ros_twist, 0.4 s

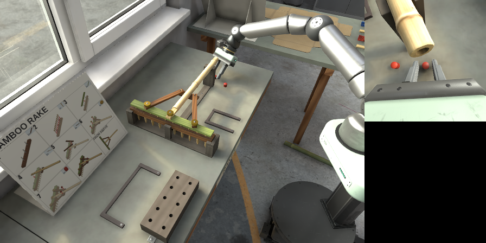R 483 -507 21, 49 35 -80, 59 -81 0, 31. Camera 743 625 878, -6 -69 -72, -100 8 0

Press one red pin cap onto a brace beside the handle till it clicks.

twist: {linear: {x: 0.001, y: -0.001, z: -0.003}, angular: {x: 0.00, y: 0.00, z: 0.00}}
gripper: {position: 0.000}
